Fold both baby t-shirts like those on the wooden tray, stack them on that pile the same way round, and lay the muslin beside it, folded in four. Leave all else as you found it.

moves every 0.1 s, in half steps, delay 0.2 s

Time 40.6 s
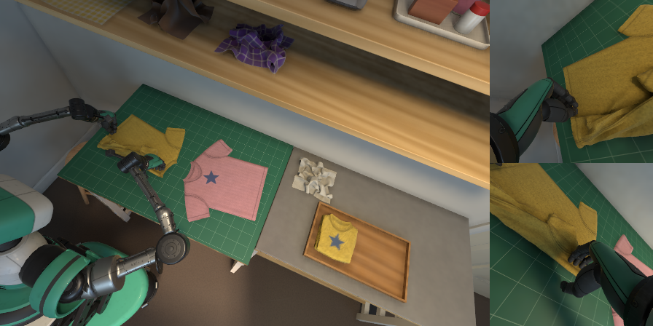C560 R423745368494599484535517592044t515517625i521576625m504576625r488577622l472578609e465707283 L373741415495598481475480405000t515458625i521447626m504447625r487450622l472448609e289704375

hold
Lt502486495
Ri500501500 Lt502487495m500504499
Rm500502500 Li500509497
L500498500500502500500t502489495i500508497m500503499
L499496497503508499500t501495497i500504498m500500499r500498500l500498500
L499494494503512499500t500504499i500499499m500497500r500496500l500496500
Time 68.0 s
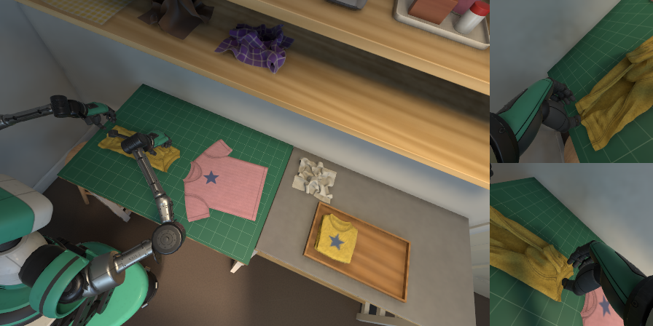C560 R432724386500600500531500595032t515523625i521570626m504570625r487571622l473572609e462703290 L373728416500600500449500414032t515476624i521430625m504430625r488429622l472428609e280702373

R518484490500490500500 L497482501500504500500
R512492493 L497488501
hold
hold
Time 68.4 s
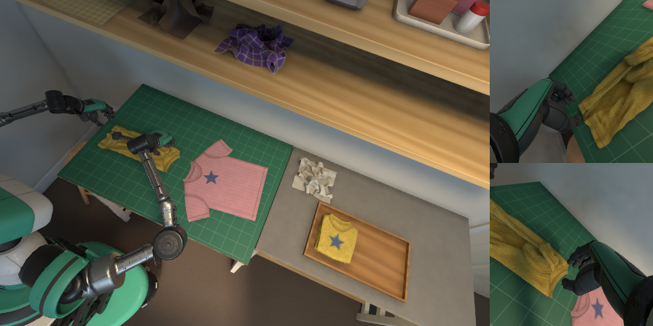C560 R436721384500600500523500597032t515523625i521570626m504570625r487571622l473572609e463702287 L372724416500600500446500416032t515476624i521430625m504430625r488429622l472428609e280701373

hold
R493498503500494500500t500498500i500502500m500502500r500502500l500502500 L493498500t500504500i500496500m500496500r500496500l500495500
R484498506500488500500 L484496502
R480500509500484500500t500496500i500504500m500504500r500504500l500505500 L479494503
R477500509500484500500t500498500i500501500m500501500r500502500l500502500 L477494502500502500500
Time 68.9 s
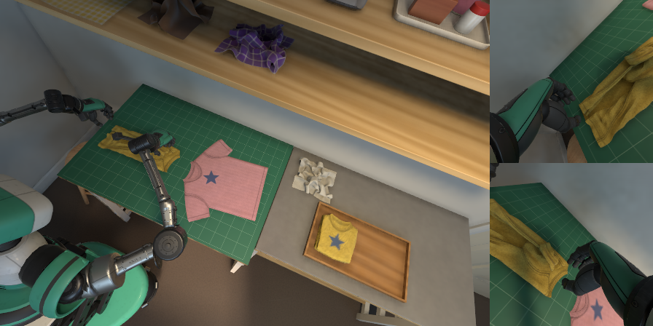C560 R435720384500600500520500598034t515523625i521571626m504571625r487572622l473573609e463702287 L371723416500600500446500416036t515478624i521428625m504428626r488427622l472425609e280701373

R477500509500482500500t500495500i500505500m500505500r500505500l500505500 L475494503
R475500510500480500500t500498500i500501500m500502500r500502500l500501500 L473494501
R472500510500478500500t500494500i500506500m500506500r500506500l500506500 L471492500501502498500
R468500513500478500500t500498500i500501500m500501500r500501500l500501500 L471492500e469498489
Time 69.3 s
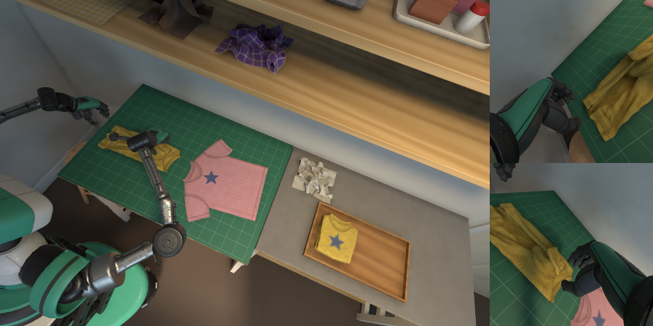C560 R431721386500600500507500600042t515519625i521575626m504575625r487576622l472578610e462703289 L366722417500600500445500416040t515480624i521426625m504426626r488425622l472423609e276701372

R467502514500476500500t500493500i500507500m500506500r500506500l500506500e491500518 L467492500503502499500
R467502514500474500500t501498500i500501500m500501500r500501500l500501500 L465494499
R464500515502474501500t501493500i500506500m500506500r500506500l500507500 L466492497501502498500
R461502515500472500500t500498500i500501500m500502500r500502500l500502500 L464494496501502498500
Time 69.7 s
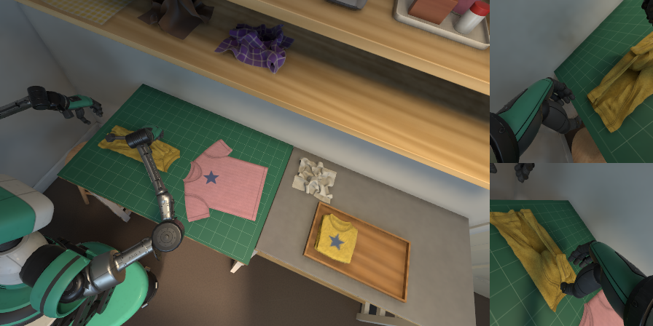C560 R424721389500600499490501600051t514514625i521580626m504580626r487581622l472583610e461704293 L360721417501600502444502417040t515480624i521426625m504426626r488425622l472423609e270701370

R460504517500472500500t500495500i500505500m500505500r500505500l501503500 L464492496503502499500
R459504519500472500500l500502499 L463494495503502499500
R459504519500470500500 L464494493501504498500
R456502519502470501500 L462494492501504498500
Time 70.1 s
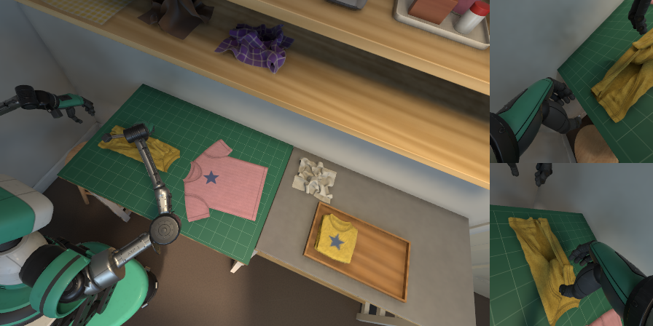C560 R416722393501600500470501595060t515509625i521584626m504584626r487585622l473587610e458704298 L352720417502600503443504418040t515480624i521426625m504426626r488425622l472423609e264702367

R453504522502468501500l500501500 L463494490503504499500
R451506523500468500500 L463496490504504498500
R450508522500468500500e465500539 L464498489
R449510524500466500500e463500535 L464498489501502498500
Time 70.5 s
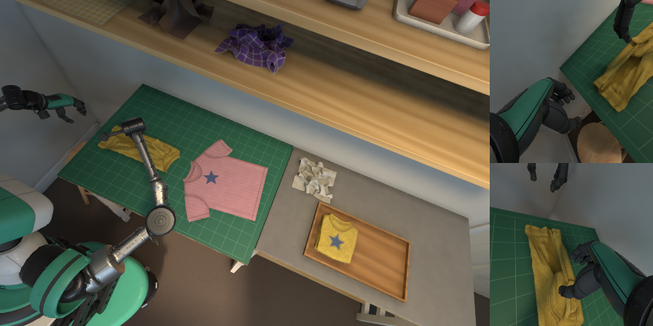C560 R406723397501600500449500586063t515508625i521586626m504586626r487586622l472589609e453706305 L344719415503600505441506420040t515480624i521426625m504426626r488425622l472423609e257704363

R449510524502466501500e459502538 L467498488501504498500
R449512524501468503500 L467498488502504497500
R451514523501470503500 L468498487504504498500
R454516523500470500500 L469500485504504498500
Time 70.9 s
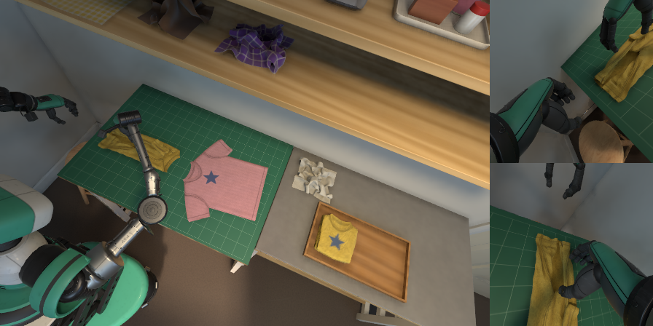C560 R396725403500600500430500571063t515508625i521586626m504586626r487586622l472589609e444706313 L337718413505600506439508421040t515480624i521426625m504426626r488425622l472423609e250706359

R457516522500474500500 L470500483502504497500
R459516519502476501500 L470498483502504497500
R463516517502478501500 L473498483504504498500
R467516514500480500500 L476500482504504498500
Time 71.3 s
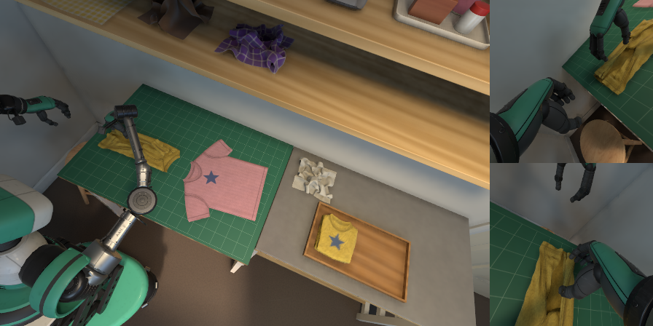C560 R386728408500600500416500555063t515508625i521586626m504586626r487586622l472589609e434707321 L331718410507599509437511423040t515480624i521426625m504426626r488425622l472423609e243707353

R471518512500484500500 L476500482501504498500
R476518511500486500500 L479500481501504498500
R481522507500488500500 L480498482502504497500
R484526506501490498500 L482498484502504497500
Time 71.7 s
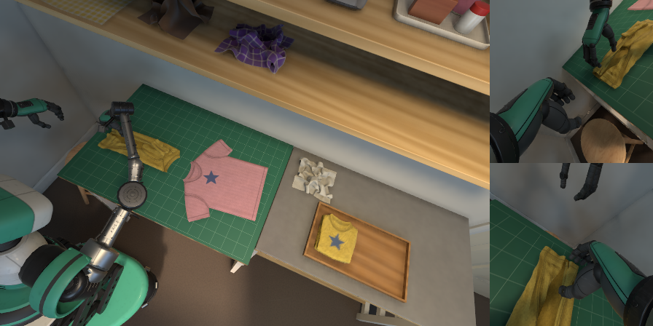C560 R379732411499600500410499543063t515508625i521586626m504586626r487586622l472589609e424708326 L325718406509599511435514425040t515480624i521426625m504426626r488425622l472423609e238709347

R487528506501492498500 L483498486501504498500
R488524504500494500500 L486500489503504499500
R494516501
L498498496
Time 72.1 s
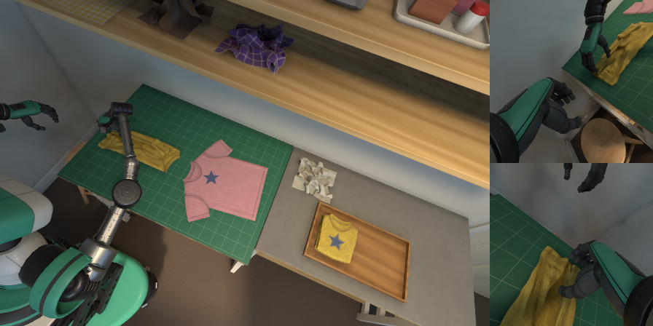C560 R376738412500600500407500536063t515508625i521586626m504586626r487586622l472589609e419709328 L322718403511599512433516428040t515480624i521426625m504426626r488425622l472423609e234710342

hold
R500498500
L500500500
hold
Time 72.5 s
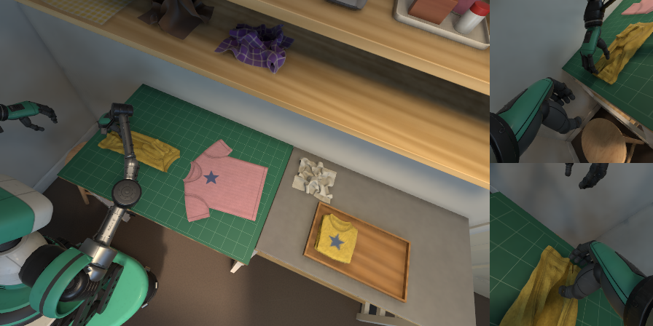C560 R376739412500600500407500536063t515508625i521586626m504586626r487586622l472589609e418711328 L321718403511599513433517428040t515480624i521426625m504426626r488425622l472423609e233710340

R500504500502500501500
R500508500
R501514498501500503500
R501516498501500503500
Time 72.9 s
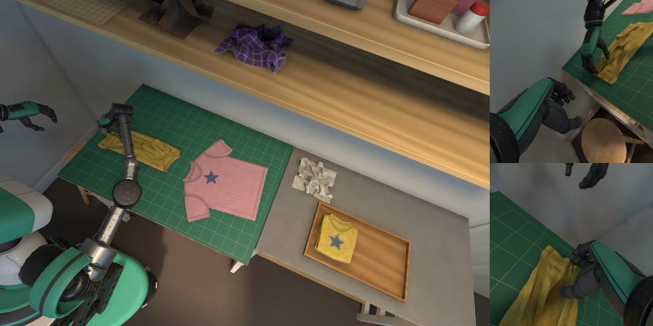C560 R375740412499600500407499536063t515508625i521586626m504586626r487586622l472589609e418711328 L321718403511599513433517428040t515480624i521426625m504426626r488425622l472423609e233710340

R500518500501500503500
R500516500502500501500
R500514500502500501500
R501512498501500503500
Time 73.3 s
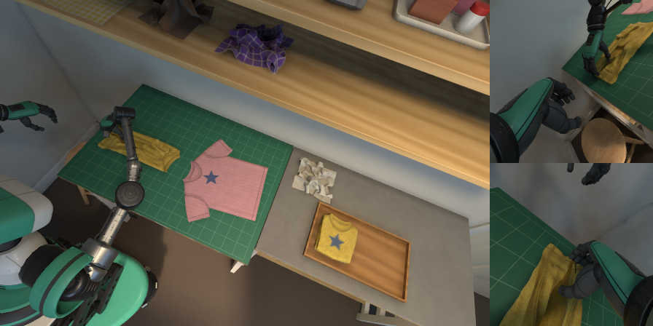C560 R375743412498600501407498536063t515508625i521586626m504586626r487586622l472589609e420713328 L321718403511599513433517428040t515480624i521426625m504426626r488425622l472423609e233711340

hold
hold
hold
hold
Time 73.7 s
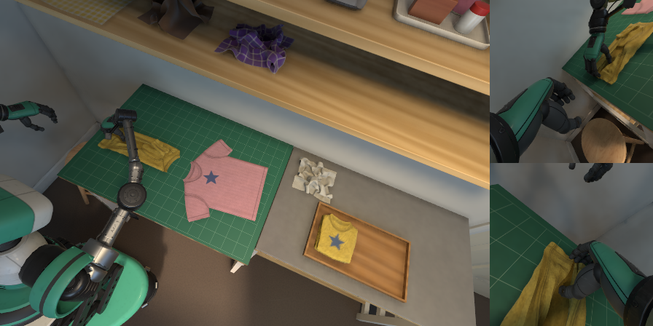C560 R375745412496600501407496535063t515508625i521586626m504586626r487586622l472589609e421715327 L321718403511599513433517428040t515480624i521426625m504426626r488425622l472423609e233711340

R500500500
R500504500
R500506500
R500508500
R500508500
R500510500
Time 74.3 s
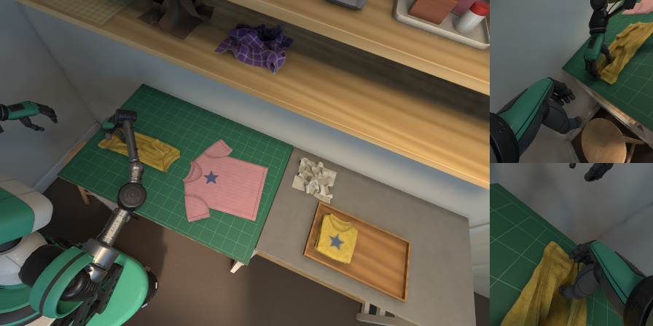C560 R375746412496600501407496535063t515507625i521586626m504586626r487586622l472589609e421716327 L321718403511599513433517428040t515480624i521426625m504426626r488425622l472423609e233710340

Ri500501500
R500510500500500500500
hold
hold
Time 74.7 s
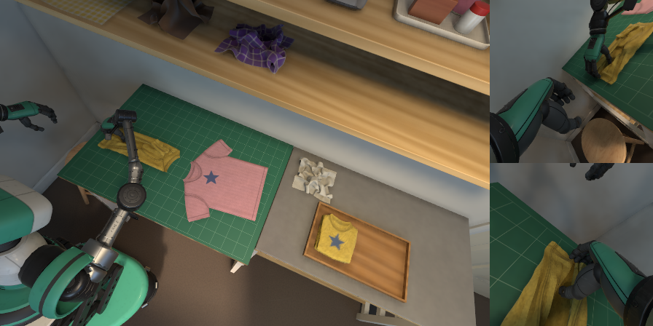C560 R375747412497600502407497535064t515507624i521586626m504586626r487586622l472589609e421716327 L321718402511599513433517428040t515480624i521426625m504426626r488425622l472423609e233710340

hold
R500508500
Rt501503500i500498500m500499500r500499500l500498500
R503508499t501509500i500496500m500498500r500495500l500494500
R506508499t501519499i500491500m500495499
R506508499t502529496i500486499m500492499r500495500l500496500
R503510499t502530494i500485498m500490498r500495500l500496500
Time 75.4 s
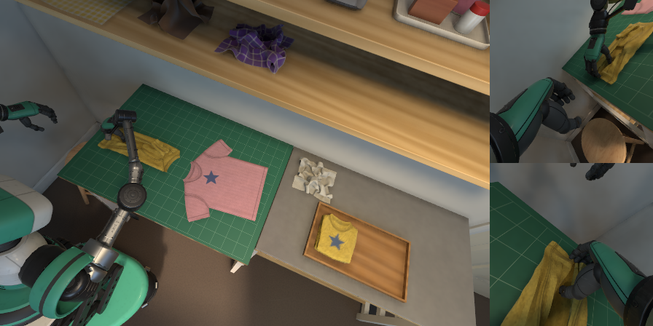C560 R376747412497600502407497536061t515509624i521585626m504585625r487584622l472584609e421716327 L321718402511599513433517428040t515480624i521426625m504426626r488425622l472423609e233711340

R503508499t502520495i500486498m500490499r500491500l500492500
R507508497t500506499i500491499m500492500r500491500
R507508497t499495502i500497500m500498500r500495500
R507506497t499486504i500503501m500502501r500500499l500501500
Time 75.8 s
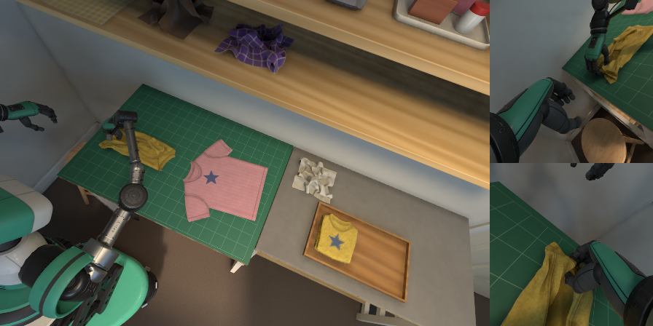C560 R376747412496600502407496535017t517539619i521570624m504573624r487576622l472577609e422717327 L321718403511599513433517428040t515480624i521426625m504426626r488425622l472423609e233711340

R508506498t499481504i500507501m500505501r500504500l500504500
R508508498i500504501m500502501r500502500l500502500
Rt499488502i500503501
R506510499t499494502i500499501m500498501r500498500l500498500
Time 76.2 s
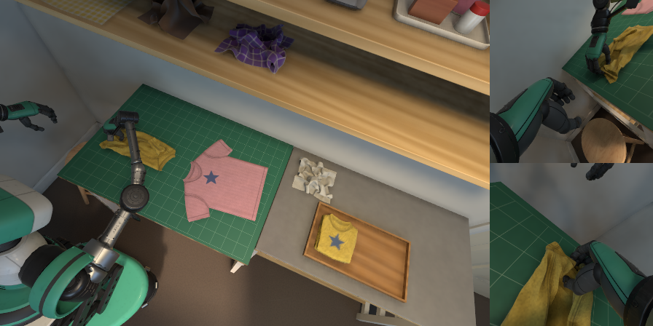C560 R377747412496600502407496535032t516527623i521573625m504574625r487575622l472578609e423717326 L321718402511599513433517428040t515480624i521426625m504426626r488425622l472423609e233710340

R508512498t500501500m500499500r500495500l500494500
R508512498t500508499i500496500m500498500r500495500
R508512498t501516496i500490498m500496499r500495500l500495500
R508510498t502522493i500486496m500494498
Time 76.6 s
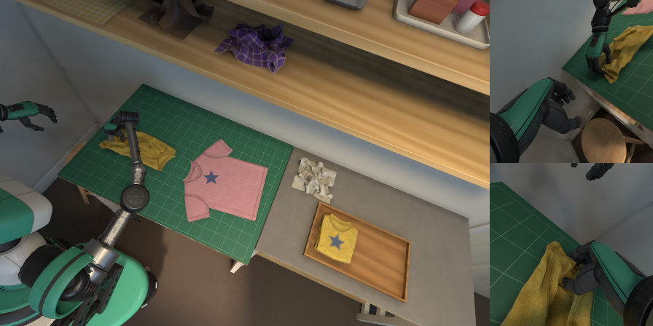C560 R378747411496600502407496535033t515526624i521574626m504573625r487572622l472574609e424717326 L321718402511599513433517428040t515480624i521426625m504426626r488425622l472423609e233710340

R508510498t502521493i500485496m500493498r500497500l500497500
R508510498i499488497m500494498r500497500l500497500
R508508498m500496500r500497500l500497500
R508508498t501507497i499490498m500496500r500497500l501497500
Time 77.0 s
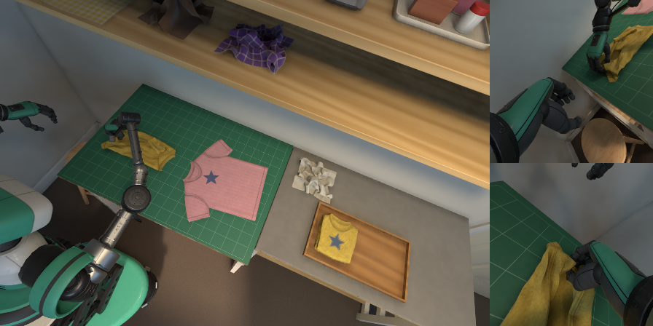C560 R379747411496600502407495535004t517546618i521565623m504566623r487568622l472570609e425718326 L321718403511599513433517428040t515480624i521426625m504426626r488425622l472423609e233711340

R508510498t501509497i500489498m500496500r500497500l501497500
R508510498r500497500l500497500
R511512498t501510496i500488497m500496499r500497500l500497500
R511512498t501511495i500486497m500495499r500497500l500497500
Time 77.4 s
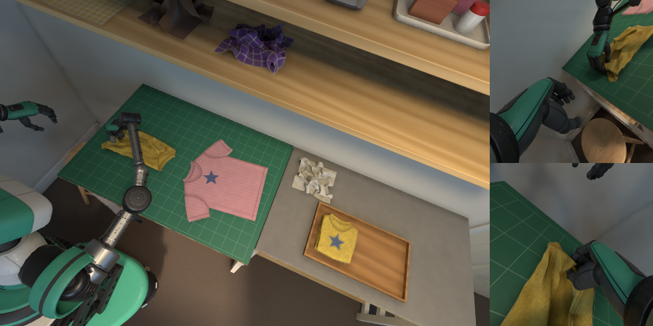C560 R379747411496600502407495535002t517547619i521565624m504563624r487564622l473566609e425718325 L321718402511599513433517428040t515480624i521426625m504426626r488425622l472423609e233710340

R511512498
Rt501512495r500498500l500498500
R511512498i499485495m501495498r500498500l500498500
Rt501513494
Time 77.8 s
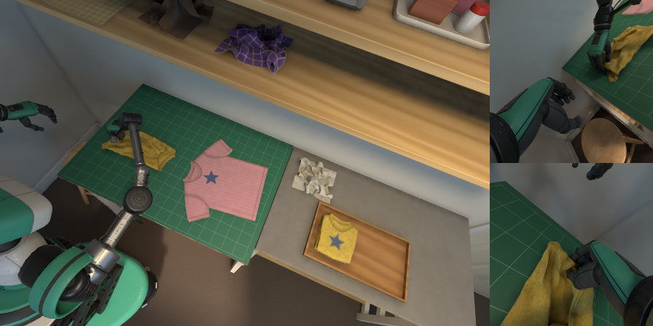C560 R380747410495600502407495535001t517547620i522564625m504561624r487561622l473563609e426718325 L321718402511599513433517428040t515480624i521426625m504426626r488425622l472423609e233710340

R511514498i499484495r500498500
R510512499l500499500
hold
R507512500
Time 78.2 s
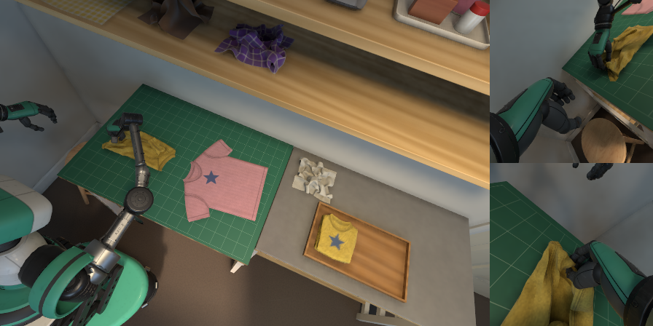C560 R381747410495600502407495535001t517547620i522565625m505561624r487559622l472561609e427718325 L321718402511599513433517428040t515480624i521426625m504426626r488425622l472423609e233710340

Rt501514493
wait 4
R504498501
R507494500
R507488500498502496500m500495498
R507480500
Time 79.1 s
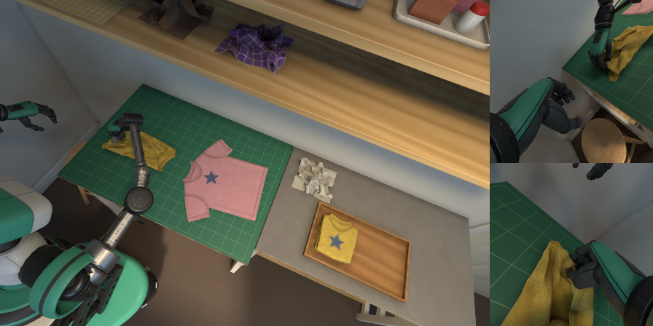C560 R381746410496600502407495535001t517547620i522565625m505561624r487559622l472560609e427718325 L321718402511599513433517428040t515480624i521426625m504426626r488425622l472423609e233711340

R506472499
R508472498501500498500r500499500
R516470498i498483495m500495499
R522468495502500501500l500499500
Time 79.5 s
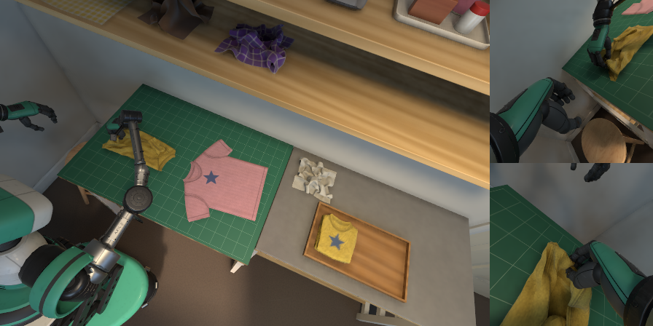C560 R382743409497600501407497536001t517547620i522565625m504561624r487559622l472560609e426716325 L321718403511599513433517428040t515480624i521426625m504426626r488425622l472423609e233711340

R528468494501500503500
R532470492501500503500t500513494i499482494m500495498r500499499
R536470492502502504500l500499500
R539470492502502504500i499479493r500498500
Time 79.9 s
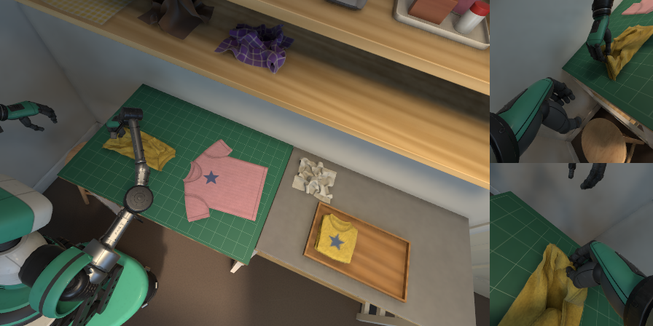C560 R385737408497600501406497535000t518549619i521566626m504560624r487558622l472560609e428714324 L321718403511599513433517428040t515480624i521426625m504426626r488425622l472423609e233711340

R543472492501502506500t499510495i498476492m500494498l500499500
R545472493503502507500l500499500
R546474492
R546474492504502505500m501494498r500499500l500499500
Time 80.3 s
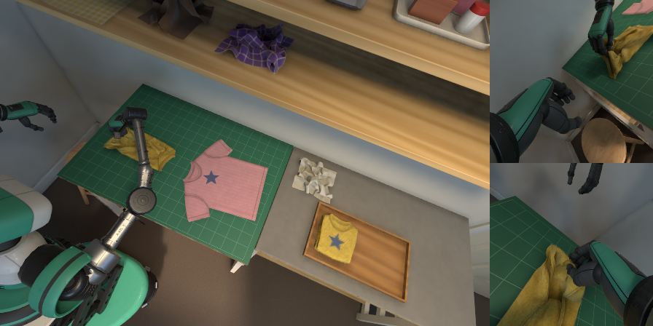C560 R389734406495600502406494535000t520555617i523572628m504559624r487556622l472559609e432713323 L321718403511599513433517428040t515480624i521426625m504426626r488425622l472423609e233711340

R544474491503502507500i497472492
R539480492503502507500
R538480493t498506497e519490486
R538482493504504505500m500494498r500499500l500499500
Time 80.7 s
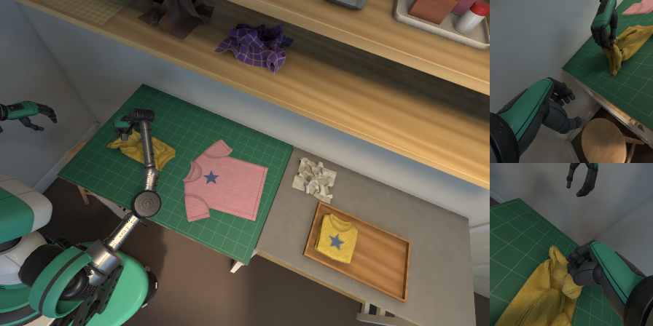C560 R395731404491600503407491534000t520557616i523573628m504558624r487556622l472557609e436714320 L321718403511599513433517428040t515480624i521426625m504426626r488425622l472423609e233710340

R519492493
hold
Rt498506497i498478492r500499500
hold
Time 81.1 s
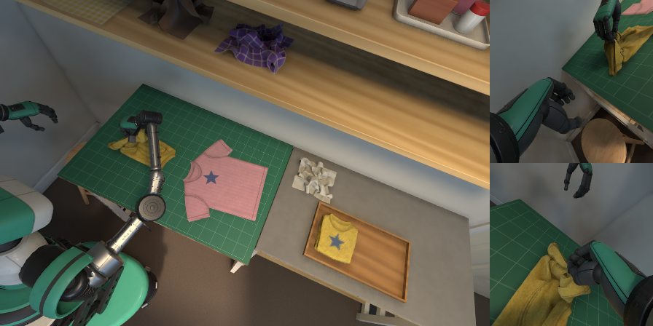C560 R401729403488599505408487536000t520557616i522566627m504555624r487555622l472557609e439713318 L322718403511599513432517428040t515480624i521426625m504426626r488425622l472423609e233710340

Ri498478492l500499500
hold
hold
hold
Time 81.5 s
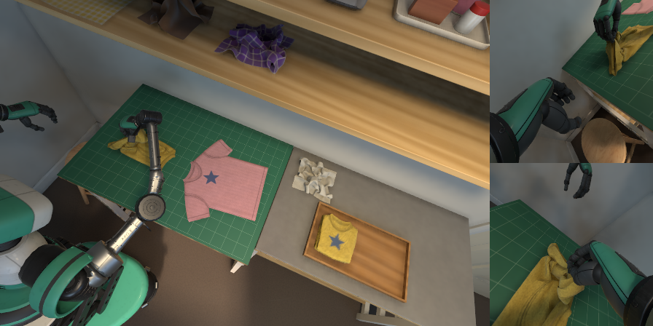C560 R401729403488599505408487536000t519557616i521566627m504554624r487554622l472556609e439713318 L321718403511599513433517428040t515480624i521426625m504426626r488425622l472423609e233710340

Rt499507497
hold
Ri499477492
hold
Rm500497498r500499500
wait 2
R509498497499500502500
R518498495501500503500
R523498494502500504500
R526498493501500506500
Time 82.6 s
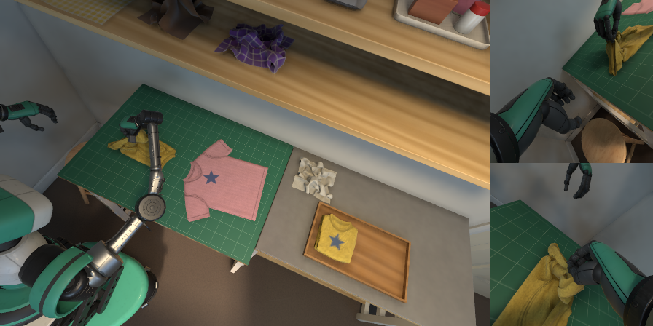C560 R402729403488599504408487536000t519557617i520567627m504554623r487553622l472555609e439713318 L321718403511599513433517428040t515480624i521426625m504426626r488425622l472423609e233711340

R530500491501500506500t499507496
R533500490501500506500m501497499
R538500489503500507500i500477492l501499500
R540500490503500507500
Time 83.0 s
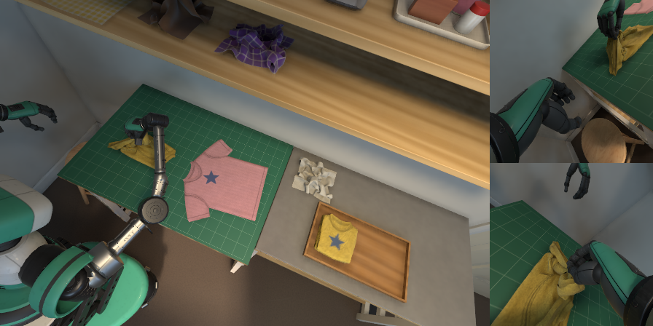C560 R406729401484599506408483535000t519557617i520566627m504554623r487553622l472555609e442715316 L321718403511599513433517428040t515480624i521426625m504426626r488425622l472423609e233711340

R541502488503500507500m500496498
R542502487503500507500
R544506488503502507500i497475491r500499500
R541508488503502507500
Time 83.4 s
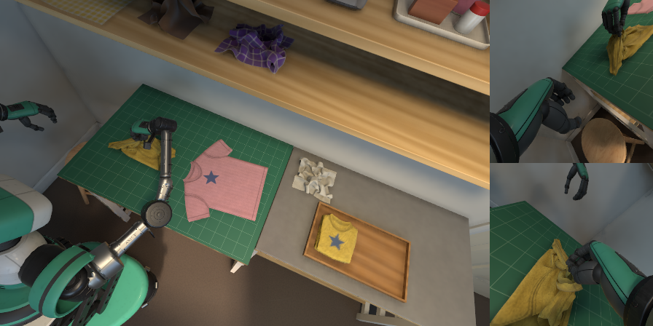C560 R411731400480598507408479534000t520560616i523568628m504552623r487553622l473555609e445718313 L321718403511599513433517428040t515480624i521426625m504426626r488425622l472423609e233711340

R527518491501500506500t500507497
R522518493501498506500t498483508i501494499m500503503r500497500l500498500
Rt498486508i501491499m500500503r500495500l500495500
R504502498t499486507i501491499r500499500l500499500
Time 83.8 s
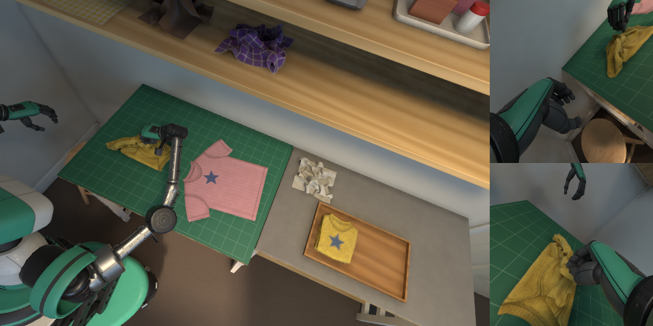C560 R419733397475596509410473535000t516558617i520563626m504551622r487552622l473554609e448721310 L322718403511599513432517428040t515480624i521426625m504426626r488425622l472423609e233710340

R501498498i500491499m500498501
Rt499500500i499494498m500499500
R498500499t500502499
Rt500503499
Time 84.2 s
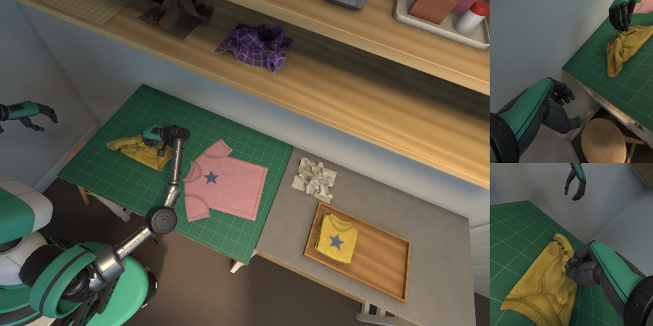C560 R420734397474596509410472534000t516545624i522555626m504551625r487550622l473553609e449722309 L321718403511599513433517428040t515480624i521426625m504426626r488425622l472423609e233710340

Rr500501500 L506500499t500495500i500504500m500504500r500504500l500504500
R498498499499500497500t500499500i500498499m500502500r500503500l500502500 L517500499499498502500t500494500i500505500m500505500r500505500l500505500
R496498495499502494500t500495501i500499500m500504500r500505500l500504500 L532500499498494503500t500494500i500505500m500505500r500505500l500505500
R494498494499502494500t500489501i500504500m500509501r500508499l500505500 L544500498496492502500t500495500i500505500m500506500r500505500l501505500
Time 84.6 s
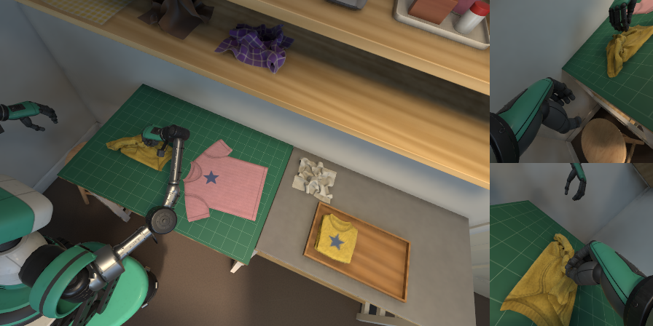C560 R420734397474596509410473534000t515545624i521555626m504551625r487551622l473553609e449722309 L322719403511599513433517428036t515478624i521428626m504428626r488427622l472425609e233710340

R494500494497502493500t500493500i500501499m500504500r500504500l500504500 L552502498496492502500t501496499i500503499m500502499r500504500l501505500
R493498496497502491500t500491500i500506500m500507500r500507500l500506500 L555504500495492504500t501500500i500501500m500501500r500501500l500501500
R492498495497502491500t500497500i500502500m500501500r500502500l500504500 L558508499495492504500t500496499i500503499m500502499r500501500l500502500
R491500492497504491500t500493500i500507500m500507500r500507500l500507500 L562510497495492504500t501487497i500507499m500504499l500501500
